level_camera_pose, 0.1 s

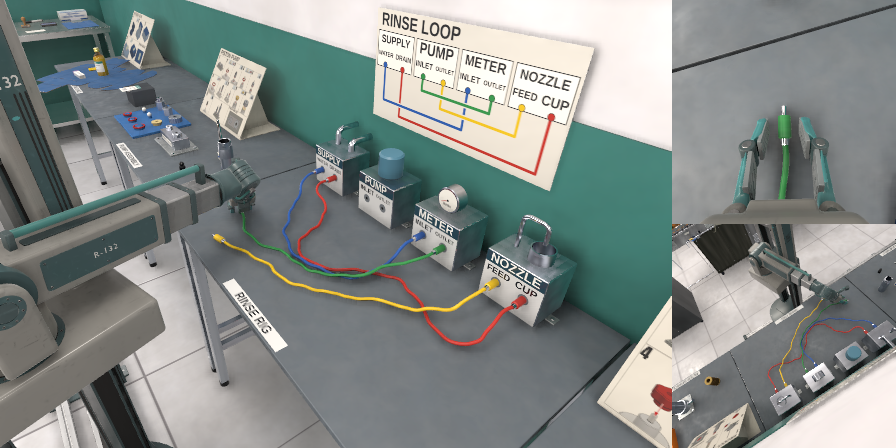R -288 701 1121, -22 76 62, 94 0 33, 39. Base. Camera 726, 0 56 83, 100 0 0
R428675530478576562594500533039 B500500500

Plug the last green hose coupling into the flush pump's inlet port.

R428676530478576561594500533039
